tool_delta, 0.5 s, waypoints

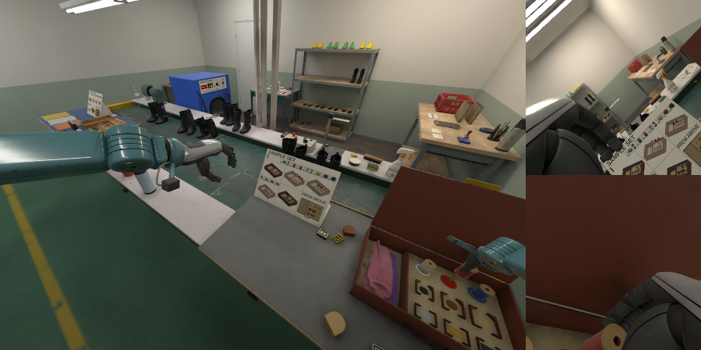R 701 615 287, 4 100 2, 91 -4 42, 25, tips 15 28 124, 21 67 125, 4 69 125. L -108 287 399, 28 91 31, -62 42 -66, 41, tips 15 -19 124, 21 -75 125, 4 -75 125. Base. Head 0 37. Camera 761, 0 60 80, 100 0 0

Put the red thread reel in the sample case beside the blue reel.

R500502513500500500485t501510497i500494499m500496499 L500500500500500500501t500499500i500501500m500500500 B500500500 E500500
